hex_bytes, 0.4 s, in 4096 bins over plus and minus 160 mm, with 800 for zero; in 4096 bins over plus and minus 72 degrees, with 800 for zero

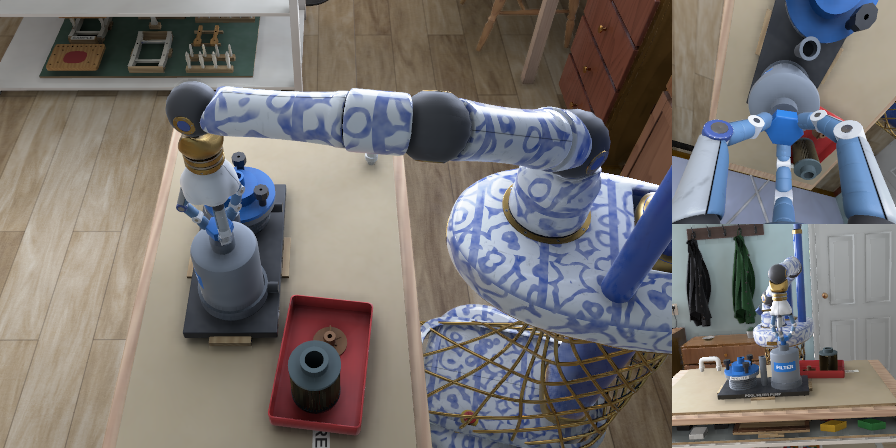R -196 833 659, -1 100 -1, 99 1 -12, 32, tips 0 -23 146, 20 13 145, -22 12 146. Base. Camera 1874, 0 78 62, 100 0 0

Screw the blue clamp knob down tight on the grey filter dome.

8048057FA8057FF7EBC008006608D29BD90292D629937954800800800
